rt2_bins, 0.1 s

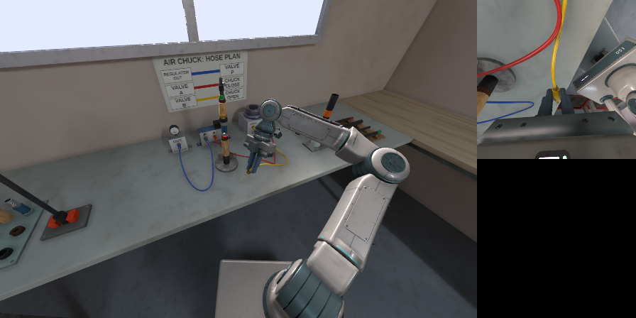R 432 112 92, -35 25 -90, -72 -69 9, 14. Base. Camera 6 152 541, 73 2 -68, 3 -100 0

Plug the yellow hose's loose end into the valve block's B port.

0 134 130 131 126 130 114 255 128 128 128
